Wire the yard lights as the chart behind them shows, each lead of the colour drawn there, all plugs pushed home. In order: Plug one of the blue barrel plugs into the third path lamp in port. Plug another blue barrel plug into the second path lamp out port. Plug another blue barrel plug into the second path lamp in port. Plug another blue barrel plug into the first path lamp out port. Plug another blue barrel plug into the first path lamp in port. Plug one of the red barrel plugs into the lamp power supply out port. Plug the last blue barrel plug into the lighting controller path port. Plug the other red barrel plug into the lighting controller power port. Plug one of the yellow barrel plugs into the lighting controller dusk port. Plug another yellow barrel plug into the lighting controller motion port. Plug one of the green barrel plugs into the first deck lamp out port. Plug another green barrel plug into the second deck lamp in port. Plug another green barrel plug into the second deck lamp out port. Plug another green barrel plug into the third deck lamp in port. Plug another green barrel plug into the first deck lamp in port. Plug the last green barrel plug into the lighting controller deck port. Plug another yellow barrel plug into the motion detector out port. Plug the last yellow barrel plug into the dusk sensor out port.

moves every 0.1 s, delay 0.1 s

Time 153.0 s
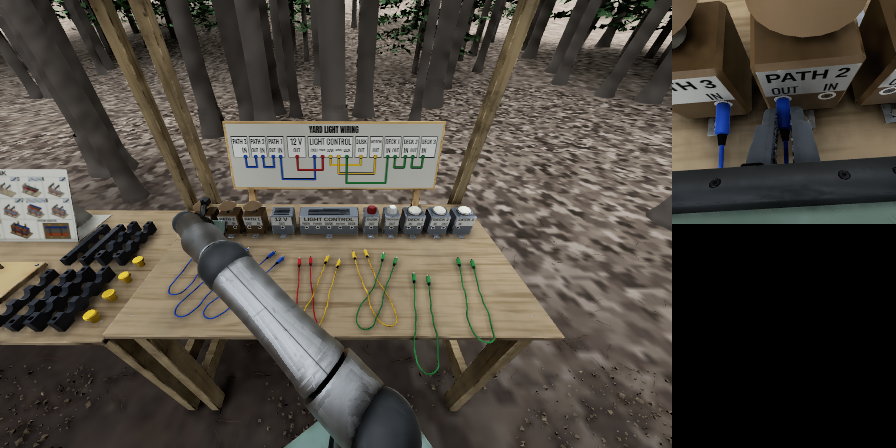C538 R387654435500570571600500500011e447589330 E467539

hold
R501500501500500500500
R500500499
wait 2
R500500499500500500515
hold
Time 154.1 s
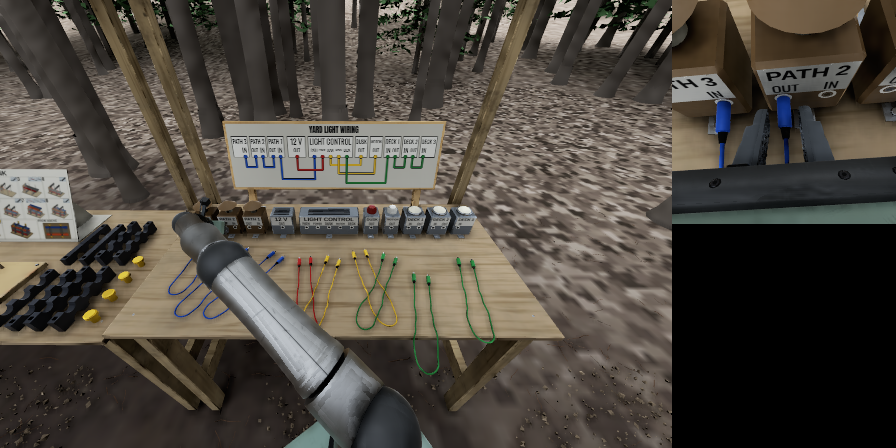C538 R387654434500570571600500500026e447588329 E467539

R508487486498503500500
R519489474496507500500
R527495467495510500500
R528502467495512501500
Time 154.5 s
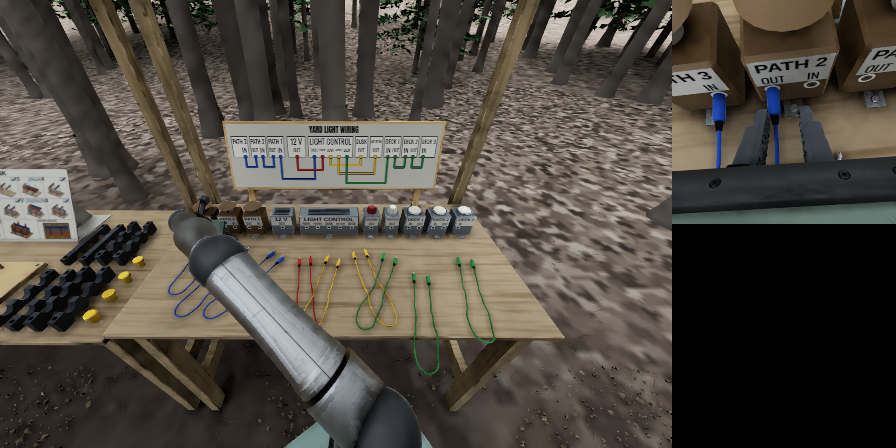C538 R391650428503573569600500495026e448579325 E467539

R524506473494512501500e505480489
R517505482494510500500e505491498
R510503491496507500500e502497501
R503501496498504500500
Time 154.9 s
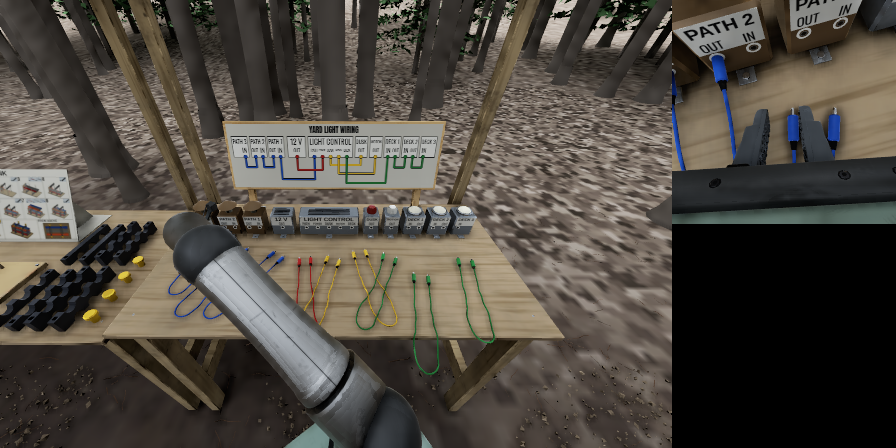C538 R401651417513578561598500479026e449570319 E467539

hold
hold
hold
R500507500
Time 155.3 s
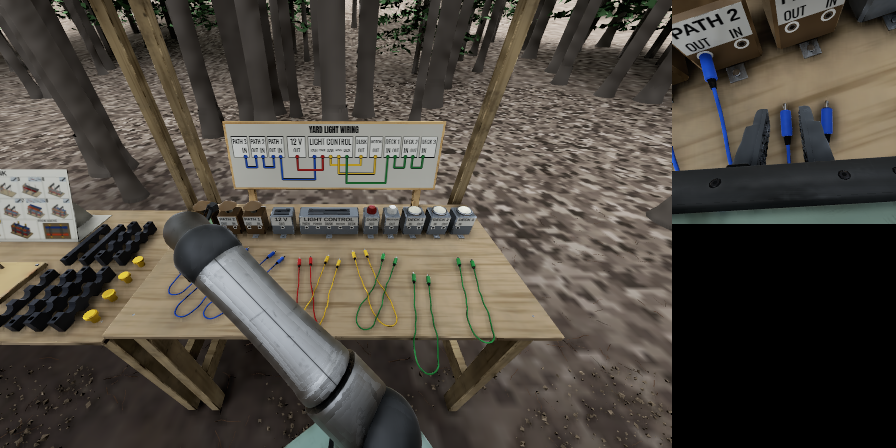C538 R402652416515579560597500475026e449570319 E467539

R500515500
R500521500
R500522500
R500518500
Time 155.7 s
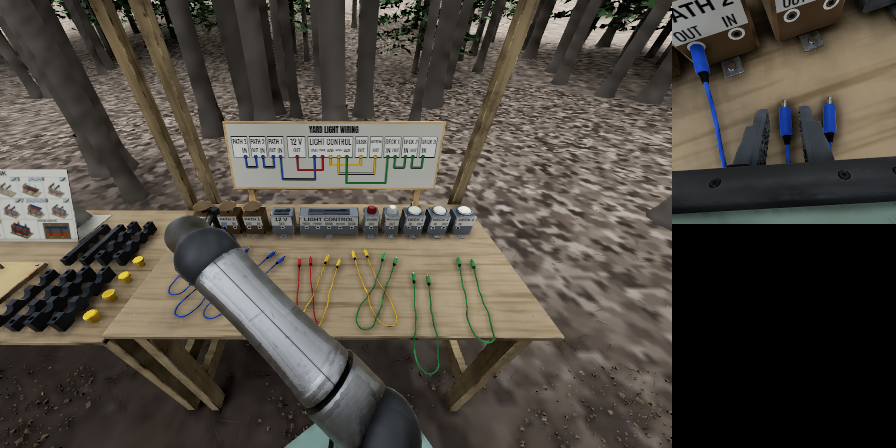C538 R402657416515579559597500475026e448573320 E467539

R500511501
R500506500
R500502500
hold
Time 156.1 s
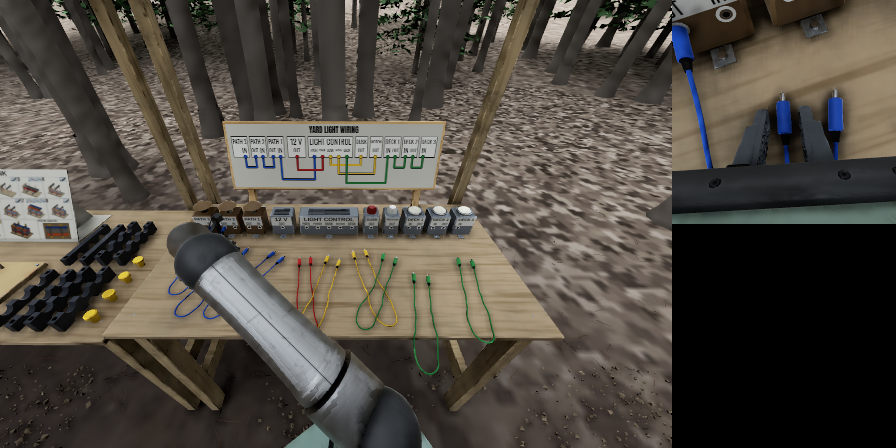C538 R402663416515579560597500475026e447576321 E467539

R500500500500500500474
hold
hold
hold
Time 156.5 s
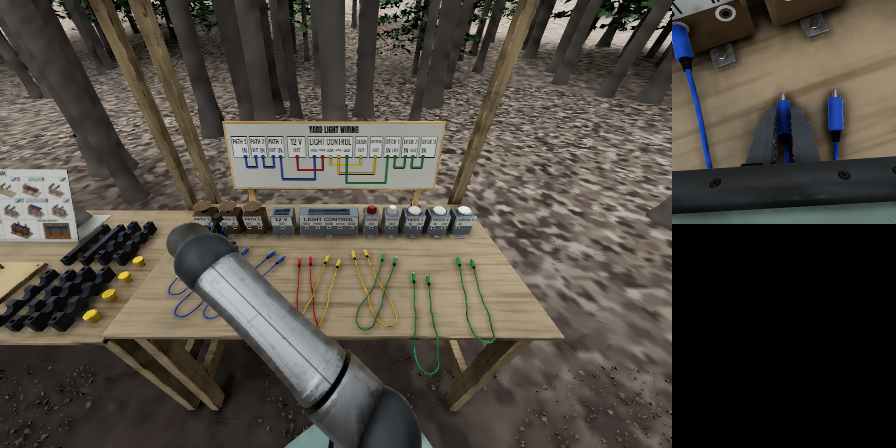C538 R402663416515579560597500475011e447576321 E467539

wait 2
R500494500500499500500
R499487502500497500500
R496480510500494500500
R493479520500491500500
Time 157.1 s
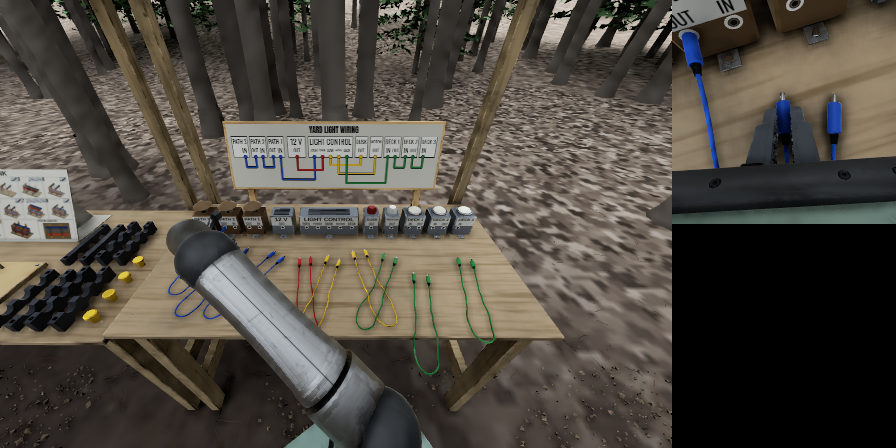C538 R402659417513579560598500478011e447574320 E467539

R492486526500489500500
R492496528500488500500
R493501522500489500500
R496501514500492501500
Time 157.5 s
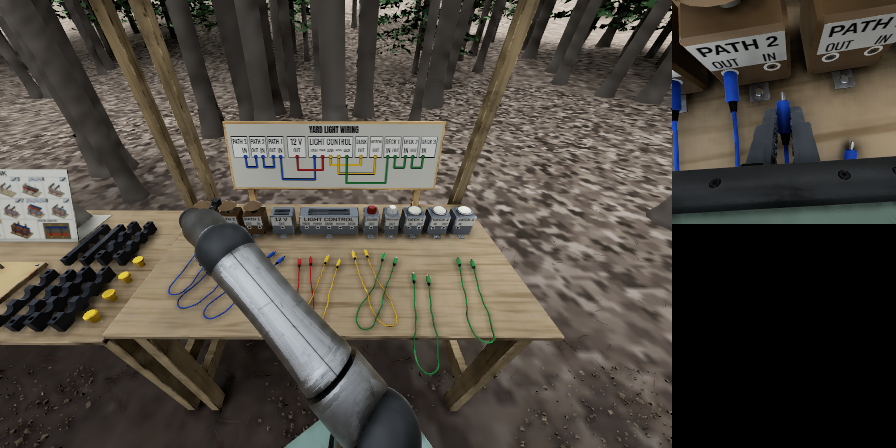C538 R398655428504579561600499495011e452575327 E467539

R498499506501496501500
hold
hold
hold
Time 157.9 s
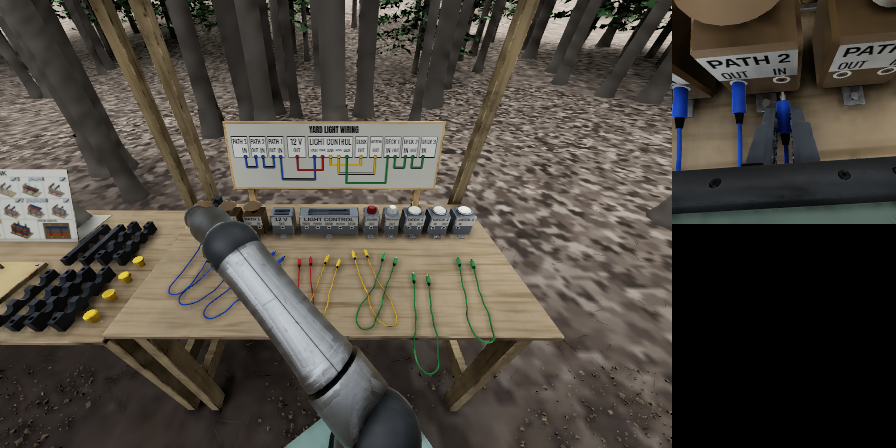C538 R397654430500579562600500500011e453577330 E467539

R500501502499500500500
R500501505
R501501508
R500500509
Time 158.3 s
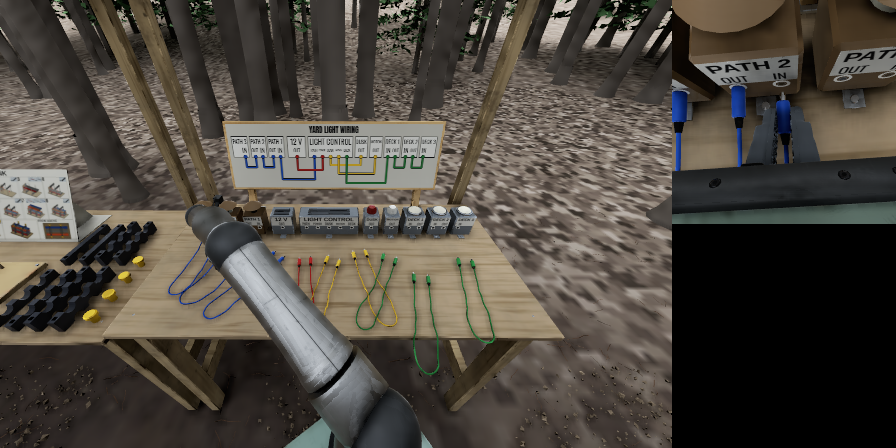C538 R398655431500579561600500500011e454578331 E467539

R501500510
R502499511501500500500
R504499513502501500500
R505499514503501500500
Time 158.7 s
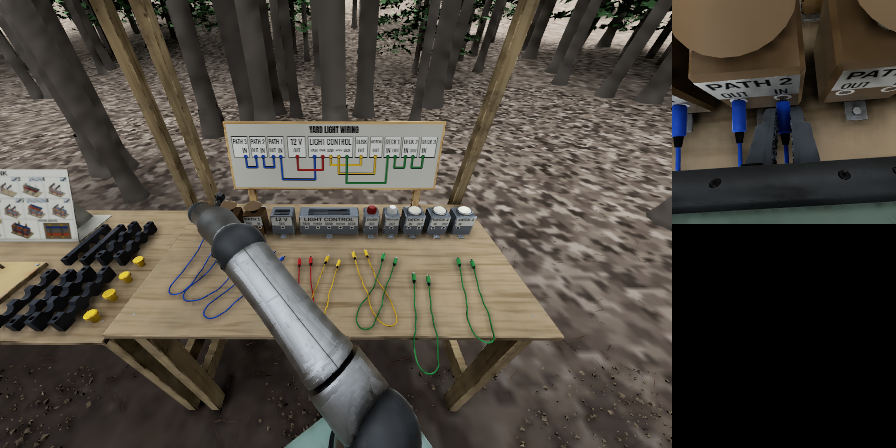C538 R398655435500579561600500500011e454581334 E467539

R505499512
R504499510
R502499506502500499500
R501500501501500499500
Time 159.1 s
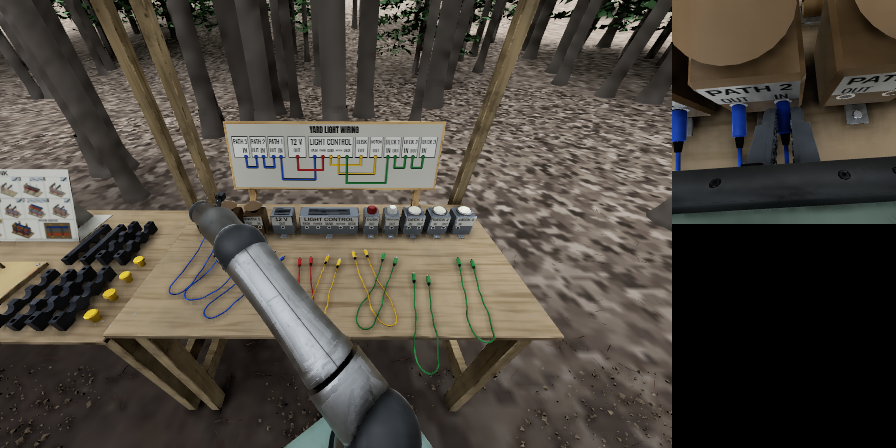C538 R398655436499579561600501500011e455582335 E467539

R501500501
R501500501
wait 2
R501500500500500500500
R500500499
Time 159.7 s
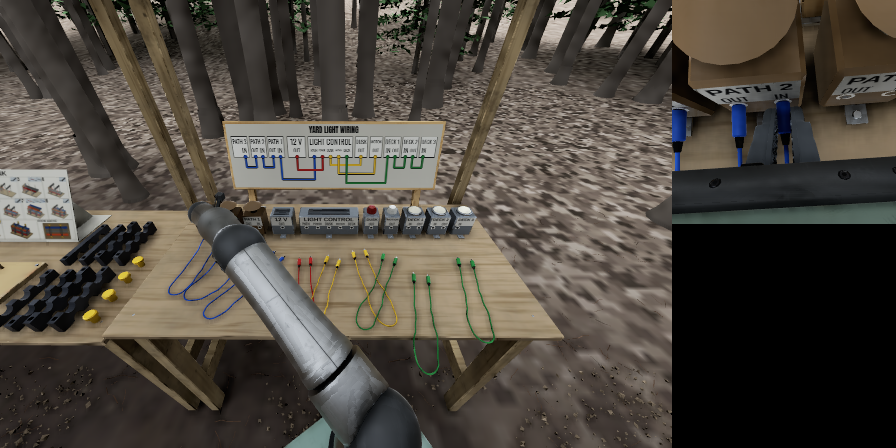C538 R397655436500579561600500500011e454582334 E467539

hold
hold
R500501499499500500515
hold
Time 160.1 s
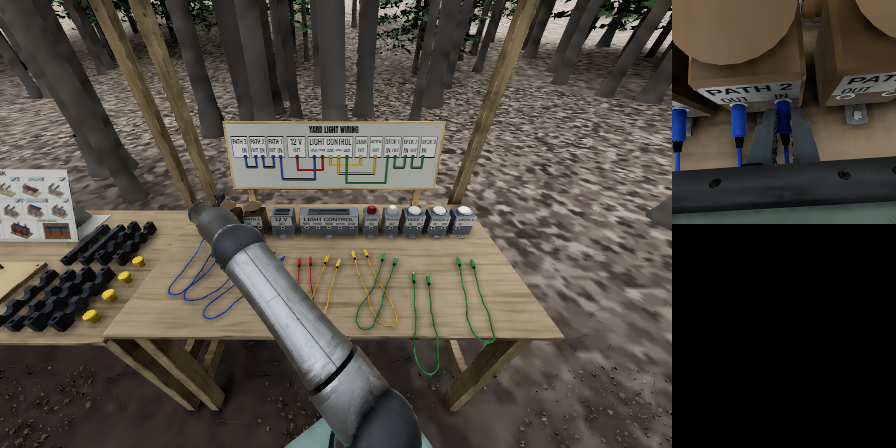C538 R397655435500579561600500500011e454582334 E467539

hold
hold
R500496499
R500491497
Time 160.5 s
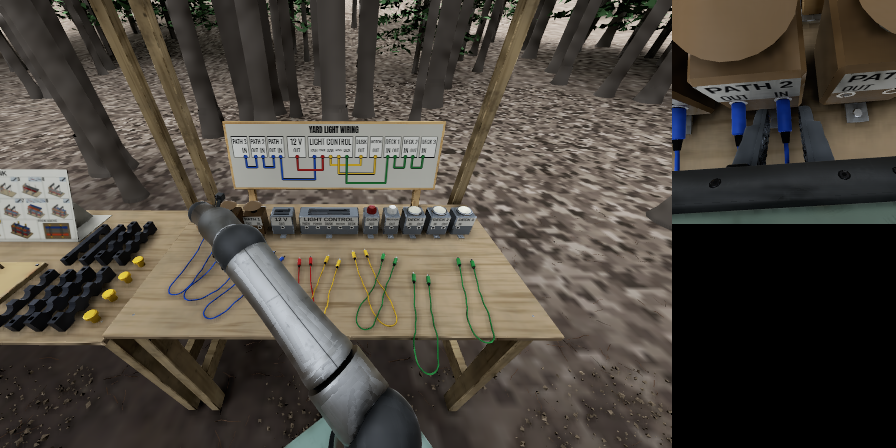C538 R397655435500579561600500500026e454582334 E467539

R504486490499502500500
R511483481495507501500
R519487472492510501500
R525497466491512501500
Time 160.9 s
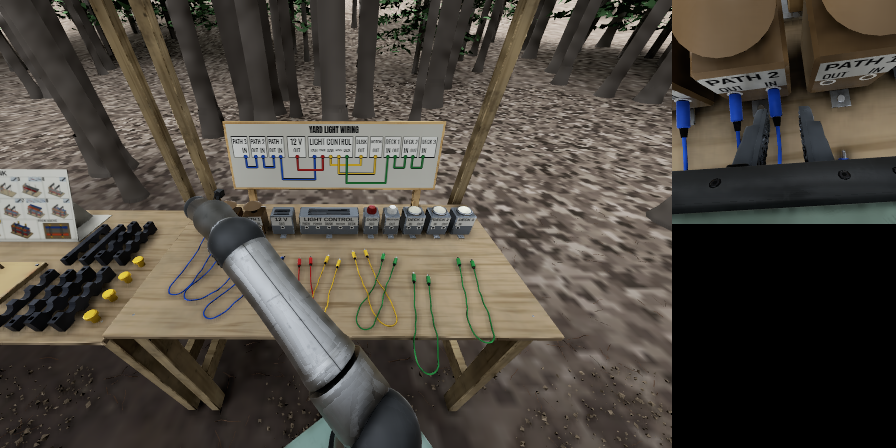C538 R401648429503582557600501494026e456575332 E467539

R526505466490514502500
R522509471489514502500
R517510478490513502500
R511507485491512501500
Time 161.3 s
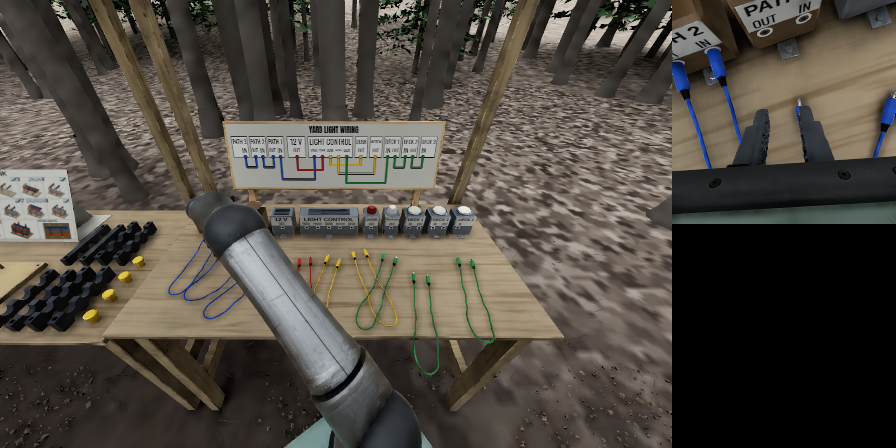C538 R411651416510590543597501474026e459565327 E467539

R506504491494508501500
R502502497497503500500
R501501499499501500500
hold
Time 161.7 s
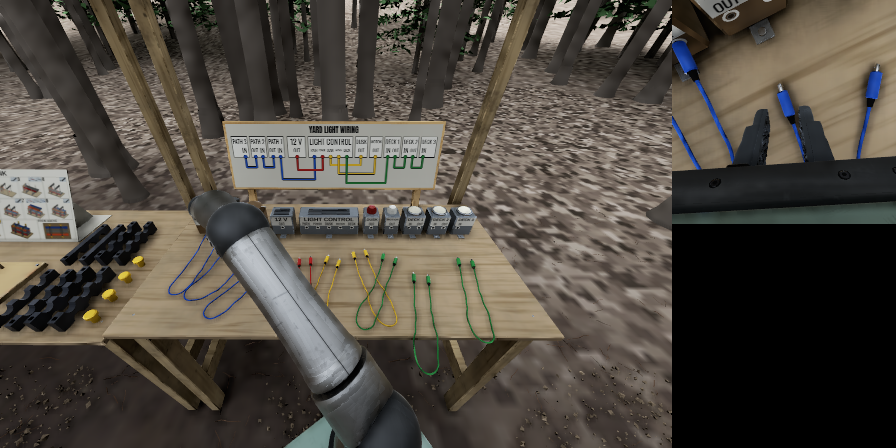C538 R413652412513593535594500465026e460565328 E467539

R500500500
R501503502500496500500
R503509505500488500500e510497507
R504516506500483500500
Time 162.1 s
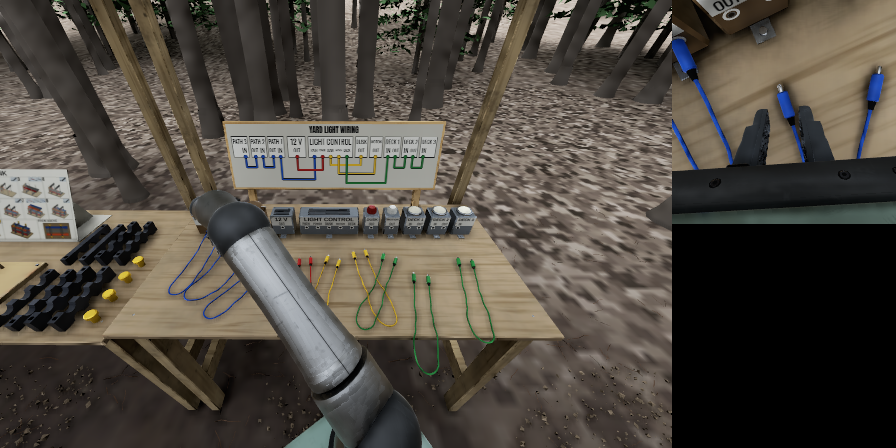C538 R414653413512593536595500469026e461565328 E467539

R503521504500484500500
R500522501500489500500
R500516500500495500500
R500509500
